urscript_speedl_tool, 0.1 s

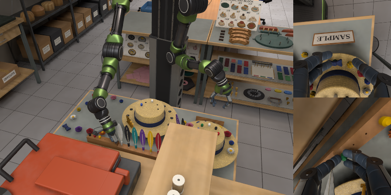R -182 1014 899, 18 98 10, -49 0 87, 2, tips 0 -10 145, 12 10 146, -12 10 146. L 410 915 1073, 0 100 0, 88 0 -48, 40, tips 0 29 146, 12 -28 146, -12 -28 146. Base. Camera 1086, -1 62 78, 100 1 0

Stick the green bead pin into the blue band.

speedl(in_tool([0.000, 0.000, 0.000, 0.00, 0.00, 0.00]), a=5) # right
rq_move(255) # right
set_thumb([0.000, 0.000, 0.000]) # right
set_index([0.000, 0.000, 0.000]) # right
set_middle([0.000, 0.000, 0.000]) # right
speedl(in_tool([0.000, 0.000, 0.000, 0.00, 0.00, 0.00]), a=5) # left
rq_move(175) # left
set_thumb([0.000, 0.000, 0.000]) # left
set_index([0.000, 0.000, 0.000]) # left
set_middle([0.000, 0.000, 0.000]) # left
set_base([0.000, 0.000, 0.00])
